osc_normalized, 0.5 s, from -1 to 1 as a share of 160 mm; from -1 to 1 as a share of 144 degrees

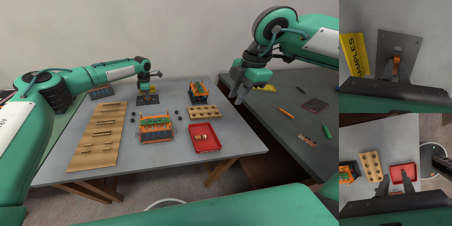R 429 -298 204, 0 0 -100, -100 0 0, 31. L 727 42 18, 0 0 -100, -100 -1 0, 13. Base. Head -8 45. Camera 136 -13 456, 70 -10 -71, -14 -99 0

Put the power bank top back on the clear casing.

[0.000, 0.000, 0.000, 0.000, 0.000, 0.000, 0.43, -0.143, -0.030, 0.469, 0.000, 0.000, 0.000, 1.00, 0.000, 0.000, 0.000, 0.000, 0.000]
